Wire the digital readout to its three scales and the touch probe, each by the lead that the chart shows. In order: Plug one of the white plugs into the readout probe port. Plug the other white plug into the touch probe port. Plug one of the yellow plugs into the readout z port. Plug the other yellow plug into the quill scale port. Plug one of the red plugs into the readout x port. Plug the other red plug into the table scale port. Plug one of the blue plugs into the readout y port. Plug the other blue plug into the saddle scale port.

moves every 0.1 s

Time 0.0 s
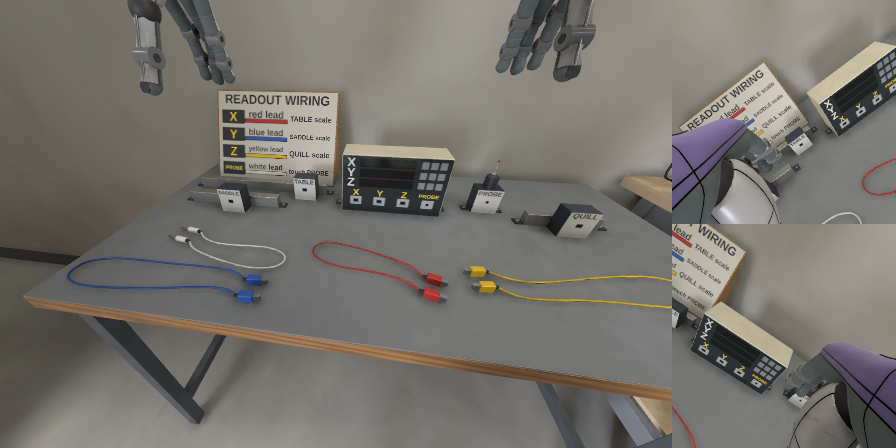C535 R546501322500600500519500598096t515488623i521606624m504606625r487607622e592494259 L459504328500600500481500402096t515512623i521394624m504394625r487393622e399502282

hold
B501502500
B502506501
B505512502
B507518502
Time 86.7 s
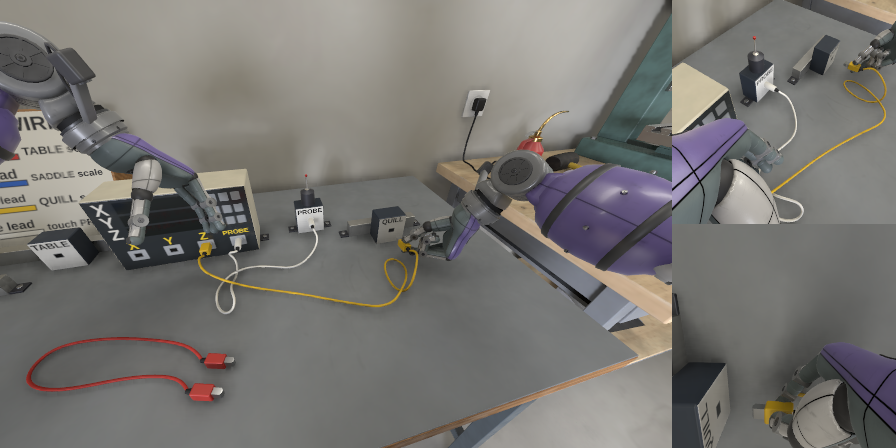C535 R535579350410533530527594480000t522553620i522577627m506540564r490538558e595543269 L442551321526579445459458419096t515512623i521394624m504394625r487393622e381527269

R500503504500501500500
hold
hold
R497499506506499499500
R494499511511498497500e500497501
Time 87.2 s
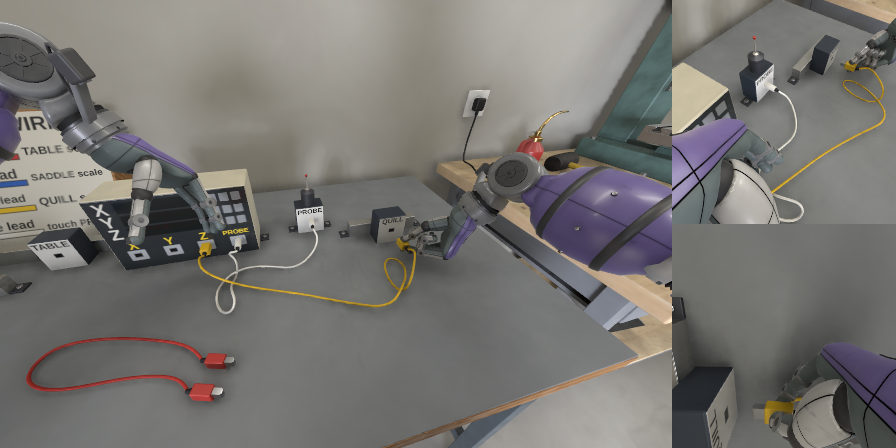C535 R534580352411532531528595483000t522553620i522577627m506540564r490538558e594544270 L442551321526579445459458419096t515512623i521394624m504394625r487393622e381527269

R495499508508499498500
hold
hold
hold
R500501504500500499500
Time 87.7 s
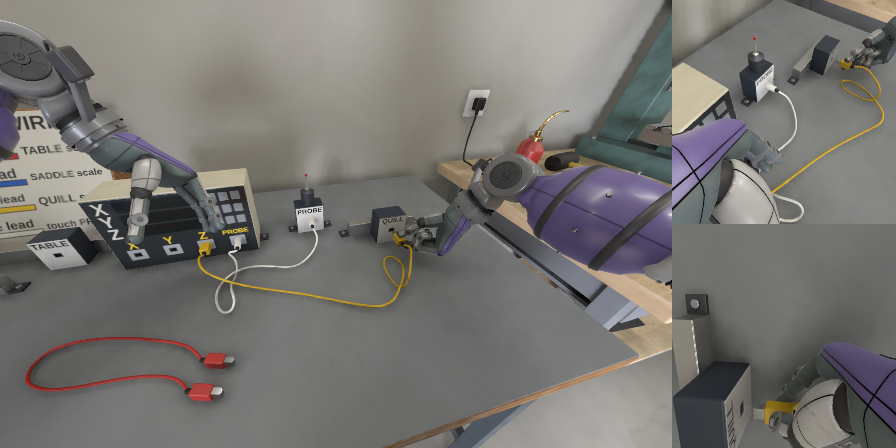C535 R533579354411531533530595490000t522553620i522577627m506540564r490538558e594543270 L442550321526579445459458419096t515512623i521394624m504394625r487393622e381527269

R499502507
R498501508
R498500508
R498500507
R498500505
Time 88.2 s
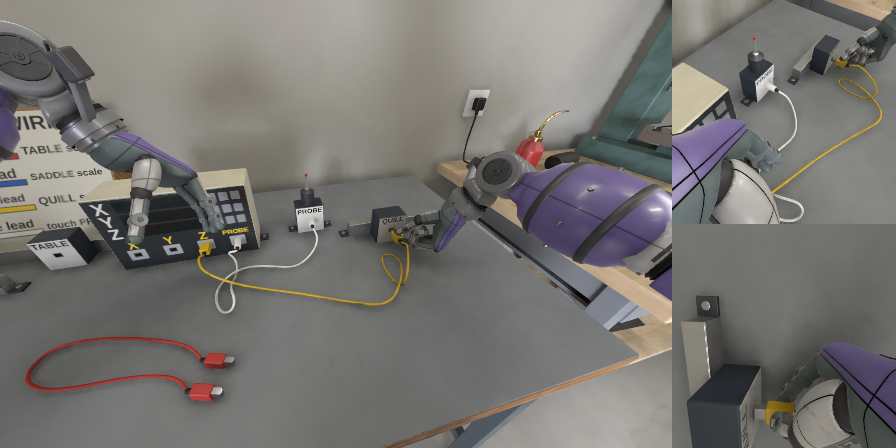C535 R532580358411532533531595490000t521554620i521577627m506540564r490538558e591543273 L442550321526579445459458419096t515512623i521394624m504394625r487393622e381527269

hold
hold
R500500499
R501499494
R502500491501500500500
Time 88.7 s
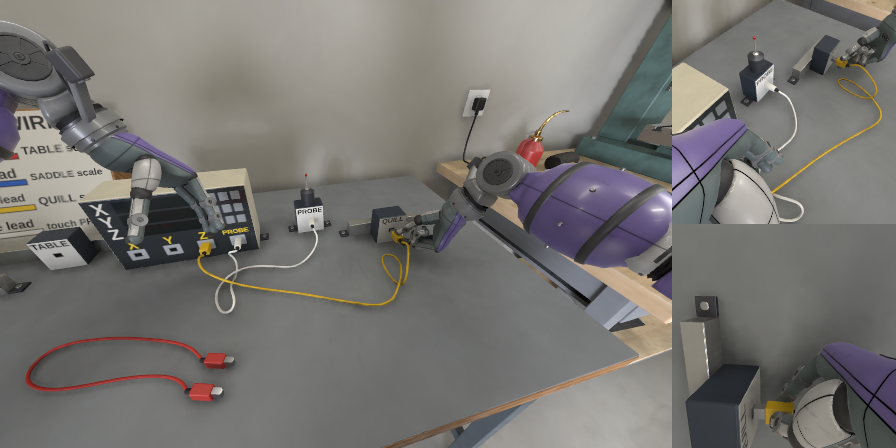C535 R533580357411532533531595490000t521554620i521577627m506540564r490538558e592543272 L442551321526579445459458419096t515512623i521394624m504394625r487393622e381527269

R502500491
R502500494
hold
hold
hold
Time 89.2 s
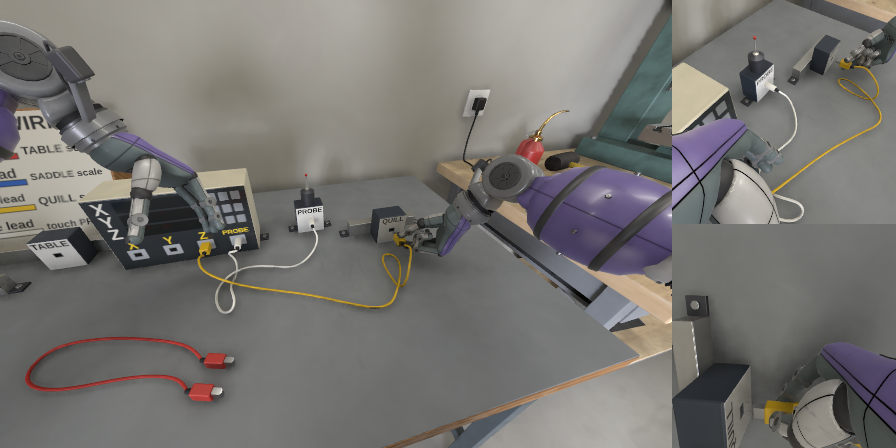C535 R533580354411532533531595490000t522553620i522577627m506540564r490538558e594543270 L442551321526579445459458419096t515512623i521394624m504394625r487393622e381527269

R499500503
R498500507501499500500
R497500508
R497500507
R498499506
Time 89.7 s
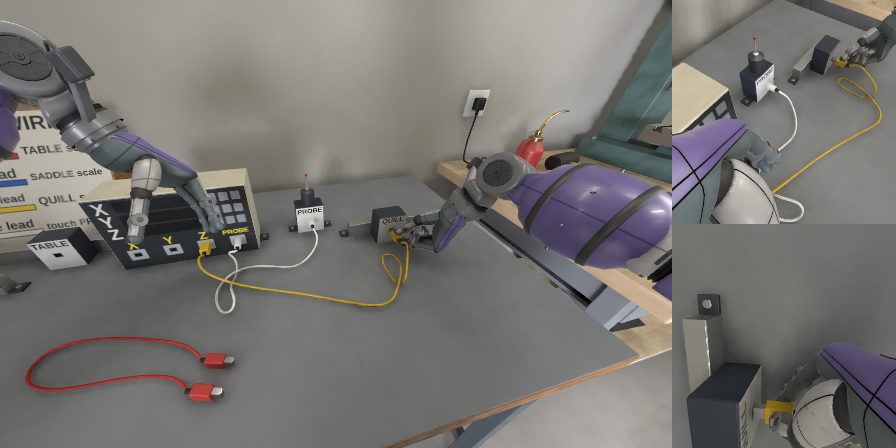C535 R532580358411532533531595491000t522553620i522577627m506540564r490538558e591543272 L442551321526579445459458419096t515512623i521394624m504394625r487393622e381527269

R499499505
hold
hold
hold
R498500504
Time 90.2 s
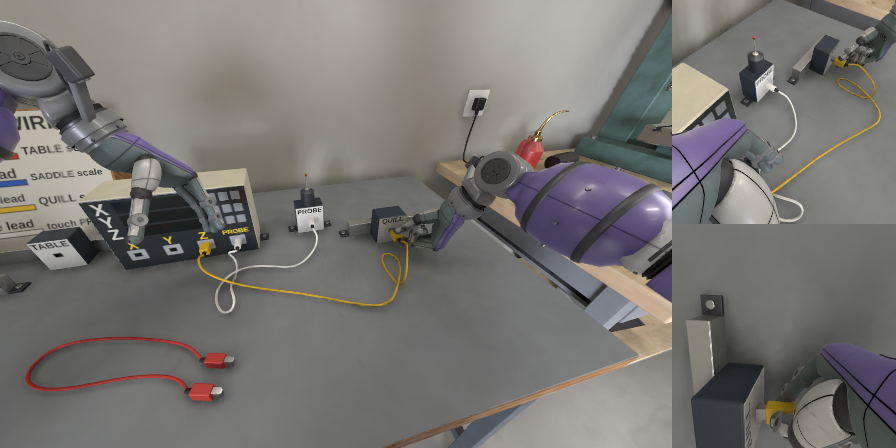C535 R532580358411532532531595491000t521554620i521577627m506540564r490538558e590543273 L442550321526579445459458419096t515512623i521394624m504394625r487393622e381527269

R498499506
R497499507
R496499507
R496499505
R497499504
R498499502
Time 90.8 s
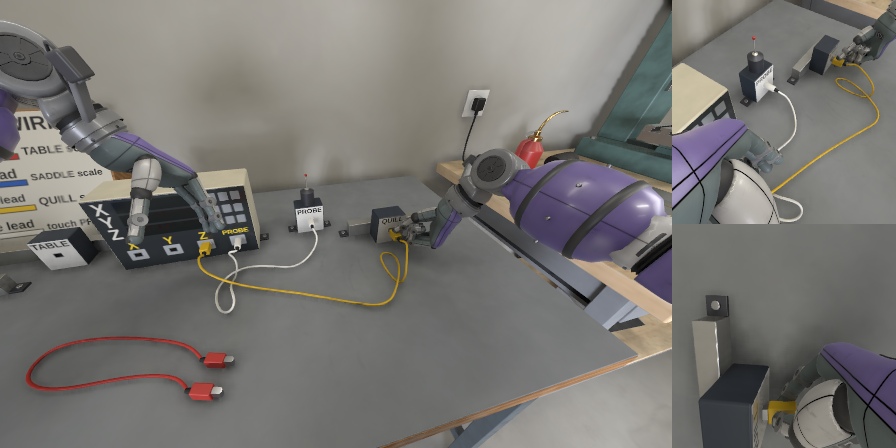C535 R532580360411532532531595490000t520555620i521578627m506540564r490538558e588543275 L442550321526579445459458419096t515512623i521394624m504394625r487393622e380527269

R499500501
R499500501
hold
hold
Rt496488504i500513500
Rt493480505i500520498
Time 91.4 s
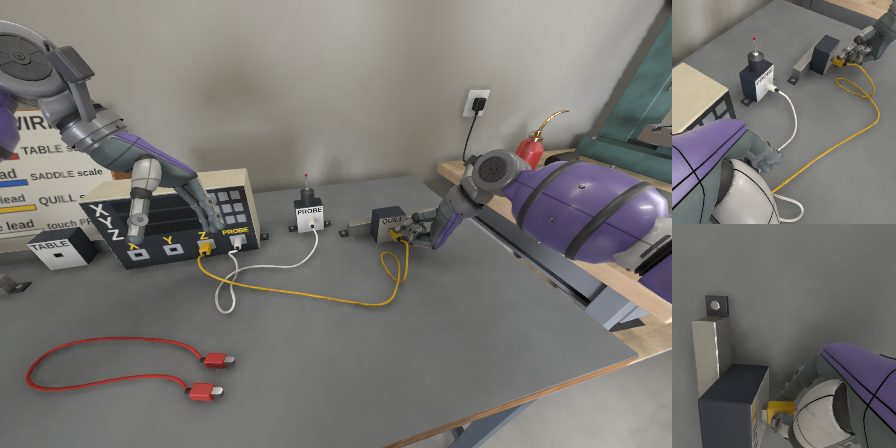C535 R532579360411532533531595491000t519551621i521583628m506540564r490538558e589543274 L442550321526579445459458419096t515512623i521394624m504394625r487393622e381527269

Rt492474506i500523497
Rt496487502i500509498
Rt501499500i500496500
Rt502506499i500490501
Ri500492500
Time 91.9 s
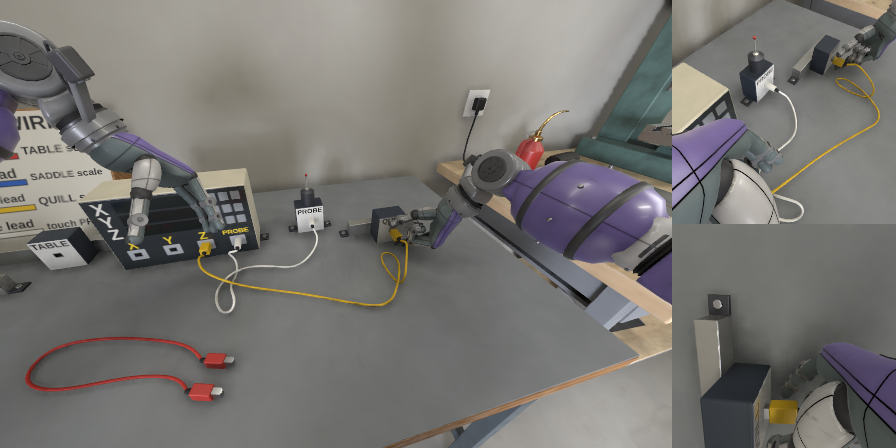C535 R532579360411532533531595491016t514536625i521592626m506540564r490538558e589543274 L442551321526579445459458419096t515512623i521394624m504394625r487393622e381527269

Rt501502500i500497500
hold
Rt500499500
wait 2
R504500499
R509500498
R513500498
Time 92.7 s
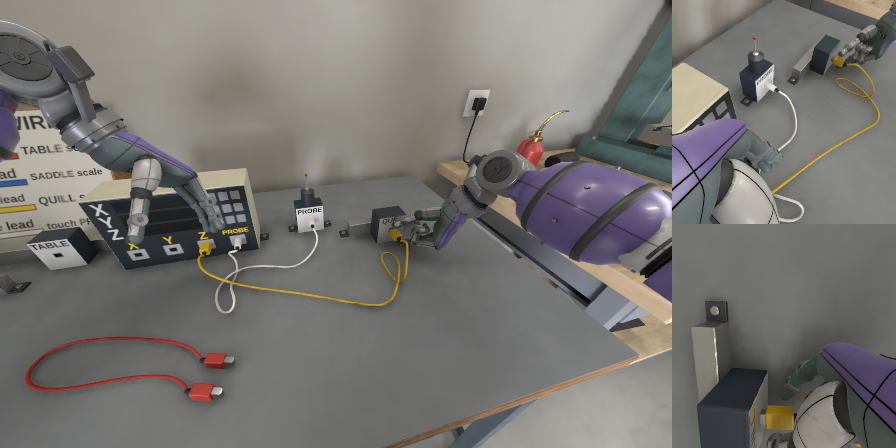C535 R534580359411532533531595491013t515537624i521589626m506540564r490538558e590543274 L442551321526579445459458419096t515512623i521394624m504394625r487393622e381527269

R515500498
R510500498
hold
hold
hold
R502497498501500495500t501480499i494495491m501503511r500502508
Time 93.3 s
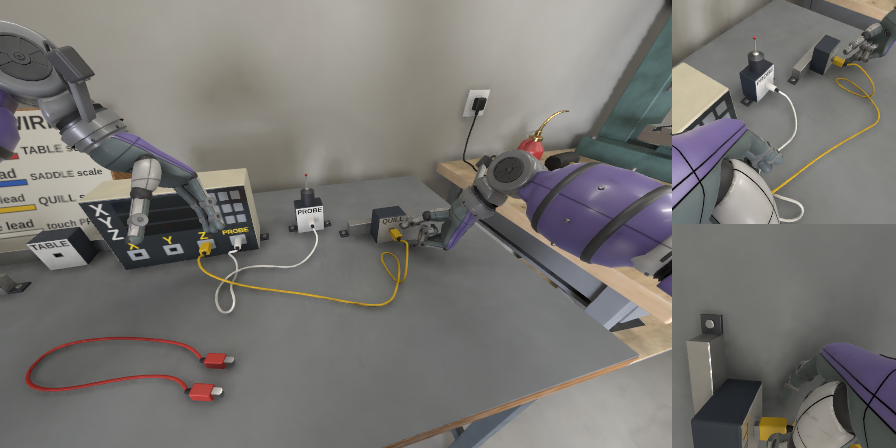C535 R537579359411532533531595491013t515537624i521589626m506540564r490538558e592543272 L442551321526579445459458419096t515512623i521394624m504394625r487393622e381527269

R504495496502500490500t501478493i495490483
R504494495503500486500t501483483i497490483r500502506
R502496495503499484500t500493484i500491490
R499498496502499483500t500500489i501490497
R497500496502500483500t500507496i501489500
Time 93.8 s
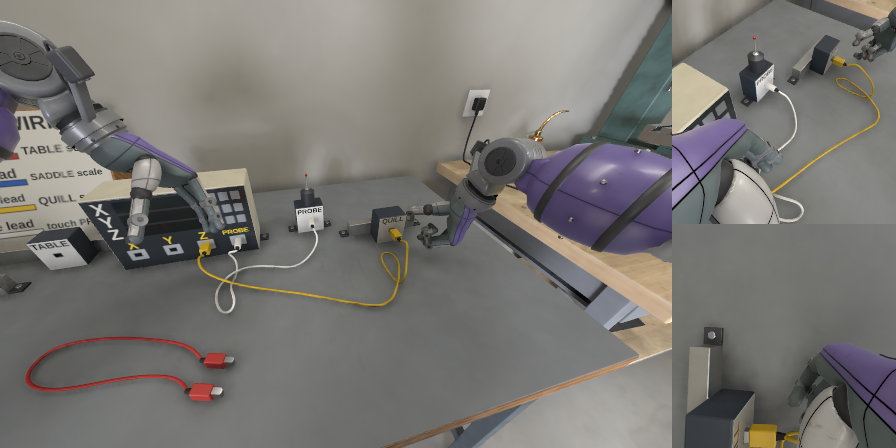C535 R539578357420549534551586496027t516517609i516575608m507543575r490540566e593536272 L442551321526579445459458419096t515512623i521394624m504394625r487393622e381527269

R496502497503500483500t501511499i500495500
R495505497503499483500t501510499i501495500
R493507498502499483500t500503498i501494497m500500499r500500499
R491508498502500484500t499494500i500498500r499500500
R490509499502500487500t500498501r500500501
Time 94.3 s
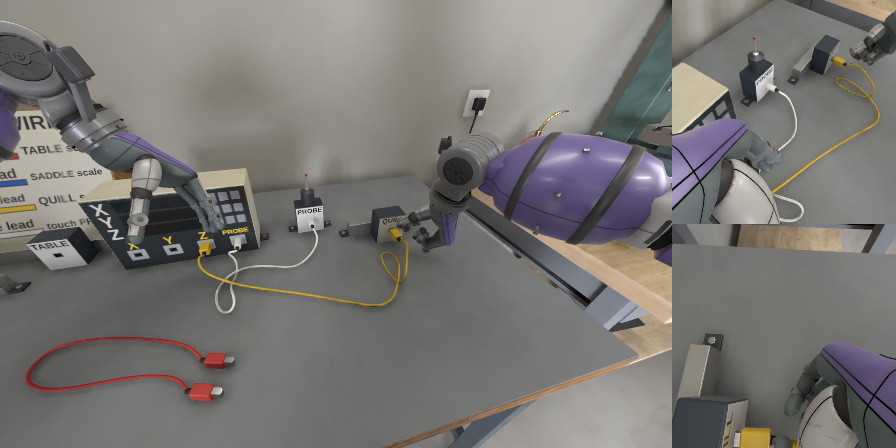C535 R537581355439571536576565500011t517528605i518563606m507543574r490540566e588531276 L442551321526579445459458419096t515512623i521394624m504394625r487393622e381527269

R490511499502500491500t501502501r500500501
R490512499501500495500t501504500m500500501
R492511499t500504499i501496499m499500500r500500499
R496506500t501512495i503487494m500500498r500500497
Rt500502499i500498499m500500501r500500499
